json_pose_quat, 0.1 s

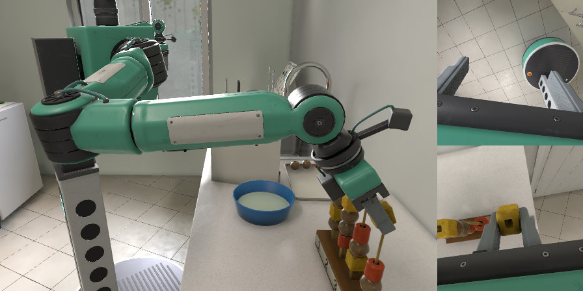R 202 -882 1129, 47 -34 -81, -58 -81 1, 26. L 442 514 1217, 0 0 -100, 0 -100 0, 110. Base. Camera -229 -1082 1409, 51 78 -36, 84 -55 -1
{"right": {"position": [0.202, -0.882, 1.129], "rotation": [0.096, 0.907, -0.291, 0.289], "gripper": 0.026}, "left": {"position": [0.442, 0.514, 1.217], "rotation": [0.000, 1.000, 0.000, -0.001], "gripper": 0.110}, "base": [0.000, 0.000, 0.000]}

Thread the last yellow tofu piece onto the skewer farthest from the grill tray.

{"right": {"position": [0.202, -0.882, 1.128], "rotation": [0.096, 0.907, -0.291, 0.288], "gripper": 0.025}, "left": {"position": [0.442, 0.513, 1.218], "rotation": [0.000, 1.000, 0.000, 0.000]}}
